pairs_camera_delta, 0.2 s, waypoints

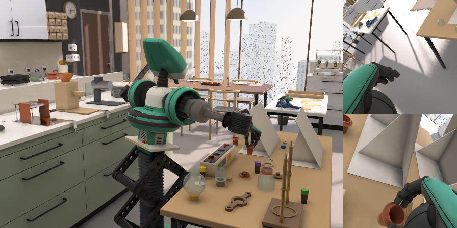R 458 179 1926, 0 98 21, 75 -14 64, 34, tips 15 22 124, 24 70 125, 6 73 126, -10 41 57, -22 41 52. L -7 -223 2393, 0 98 21, -82 12 -55, 96, tips 15 12 123, 21 -106 124, 4 -106 125, -13 -107 122, -28 -104 102. Base. Camera 1470, 0 -98 -21

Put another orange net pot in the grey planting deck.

R: position x=-8 y=-22 z=-6 rotation rx=-0.5 ry=+9.8 rz=+2.2 grip=-15 thumb thumb_x=+1 thumb_y=+16 thumb_z=-4 index index_x=-1 index_y=-8 index_z=-2 middle middle_x=+0 middle_y=-11 middle_z=-3 ring ring_x=-1 ring_y=+1 ring_z=-1 little little_x=+0 little_y=+0 little_z=+0 | L: position x=+0 y=+0 z=+0 | base forward=+0 left=+0 turn_left=+0.0
